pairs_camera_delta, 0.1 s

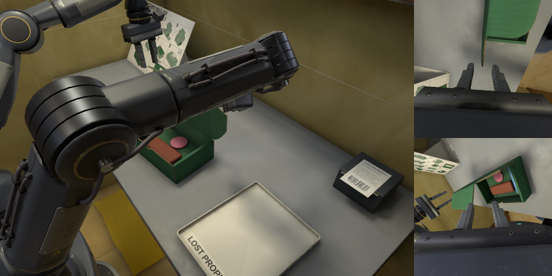R 15 -99 662, -42 13 90, 16 98 -7, 34. L -184 -243 888, 8 81 58, -71 46 -54, 34. Base. Camera 623, -1 -76 -65

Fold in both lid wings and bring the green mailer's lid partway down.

R: position x=+10 y=+3 z=-1 rotation rx=-5.7 ry=-0.8 rz=-13.7 | L: position x=+0 y=+0 z=+0
